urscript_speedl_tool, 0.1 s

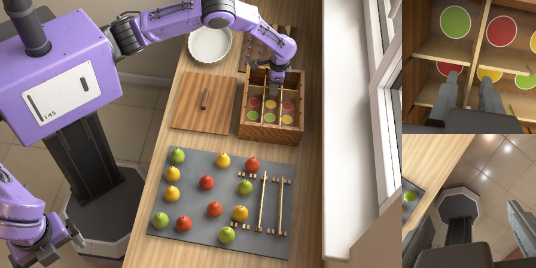R -301 806 245, 0 100 0, -80 0 -60, 94. L 261 1142 970, 0 100 0, -16 0 -99, 29. Base. Camera 1205, -1 83 56, 100 1 0

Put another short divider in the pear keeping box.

speedl(in_tool([0.000, 0.000, 0.000, 0.00, 0.00, 0.00]), a=5) # right
rq_move(0) # right
speedl(in_tool([0.001, 0.024, -0.199, 0.00, 0.00, 0.00]), a=5) # left
rq_move(176) # left
set_base([0.000, 0.000, 0.00])
